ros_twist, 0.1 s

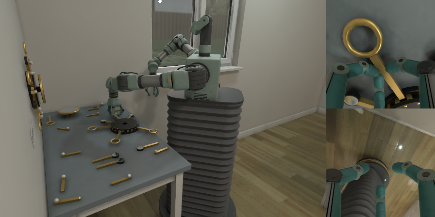R 444 -384 923, 0 0 -100, -83 -56 0, 48, tips 0 -32 146, 28 16 146, -27 16 146. L 600 -7 852, 2 -1 -100, -69 -72 0, 8, tips 0 17 132, 6 -7 130, -6 -7 130. Base. Camera -54 1166 1404, 24 -91 -35, -97 -26 1

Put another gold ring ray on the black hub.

right_twist: {linear: {x: 0.000, y: 0.000, z: 0.000}, angular: {x: 0.00, y: 0.00, z: 0.00}}
right_gripper: {position: 0.047}
right_thumb: {thumb_x: 0.000, thumb_y: 0.000, thumb_z: 0.000}
right_index: {index_x: 0.000, index_y: 0.000, index_z: 0.000}
right_middle: {middle_x: 0.000, middle_y: 0.000, middle_z: 0.000}
left_twist: {linear: {x: -0.018, y: 0.016, z: -0.003}, angular: {x: 0.00, y: 0.00, z: 0.00}}
left_gripper: {position: 0.000}
left_thumb: {thumb_x: 0.000, thumb_y: 0.000, thumb_z: 0.000}
left_index: {index_x: 0.000, index_y: 0.000, index_z: 0.000}
left_middle: {middle_x: 0.000, middle_y: 0.000, middle_z: 0.000}
cmd_vel: {linear: {x: 0.000, y: 0.000}, angular: {z: 0.00}}
